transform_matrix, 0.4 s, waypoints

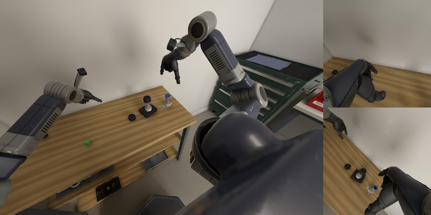R 437 -401 345, 0 0 -100, 100 0 0, 72, tips 15 -12 123, 15 105 124, 6 44 76, -10 40 71, -22 39 64. L 701 -82 216, 16 -55 -82, -95 -32 3, 37, tips 15 -11 125, 15 -82 125, 7 -43 74, -10 -40 66, -21 -39 59. Base. Head -41 44. Camera 96 -56 605, 54 -47 -70, -65 -76 0
right matrix: 0.000 1.000 -0.003 0.437 1.000 0.000 0.003 -0.401 0.003 -0.003 -1.000 0.345; gripper: 0.072; thumb: 0.015 -0.012 0.123; index: 0.015 0.105 0.124; middle: 0.006 0.044 0.076; ring: -0.010 0.040 0.071; little: -0.022 0.039 0.064
left matrix: 0.279 -0.947 0.160 0.701 -0.773 -0.320 -0.548 -0.082 0.570 0.029 -0.821 0.216; gripper: 0.037; thumb: 0.015 -0.011 0.125; index: 0.015 -0.082 0.125; middle: 0.007 -0.043 0.074; ring: -0.010 -0.040 0.066; little: -0.021 -0.039 0.059
base: 0.000 0.000 0.000
head: -0.713 0.767

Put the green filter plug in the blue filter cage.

right matrix: 0.000 1.000 -0.003 0.438 1.000 0.000 0.003 -0.396 0.003 -0.003 -1.000 0.342; gripper: 0.052; thumb: 0.015 -0.001 0.124; index: 0.015 0.089 0.125; middle: 0.006 0.044 0.075; ring: -0.010 0.040 0.066; little: -0.022 0.039 0.060
left matrix: 0.279 -0.947 0.160 0.700 -0.773 -0.320 -0.548 -0.079 0.570 0.029 -0.821 0.219; ring: -0.010 -0.041 0.065
